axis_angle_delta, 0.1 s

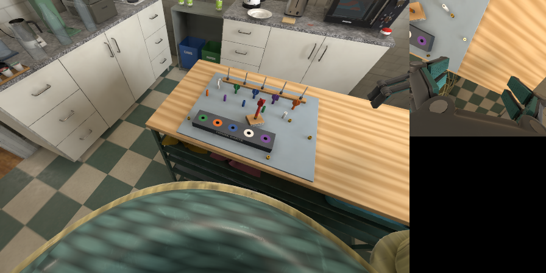R 569 -430 286, 0 0 -100, 0 -100 0, 112. Base. Head 13 55. Camera 120 15 617, 56 13 -82, 22 -97 0

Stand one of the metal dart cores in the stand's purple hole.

position: 0.1 0.1 0.1; rotation: -0.92 0.31 -0.23 0.1
base: 0.3 0.0 6.0
